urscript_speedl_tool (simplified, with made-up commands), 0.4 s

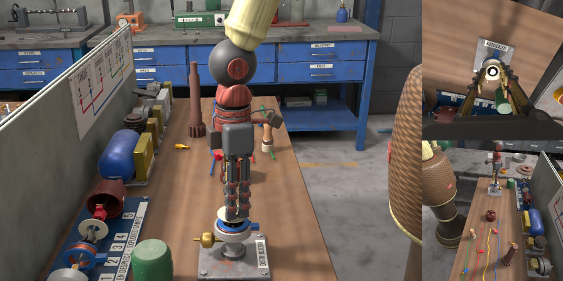R 28 459 717, -1 100 0, 26 0 -96, 35. Camera 1391, -1 41 91, 100 3 0

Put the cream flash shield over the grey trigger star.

speedl(in_tool([-0.001, 0.000, 0.013, 0.00, 0.00, 0.00]), a=5)
rq_move(198)
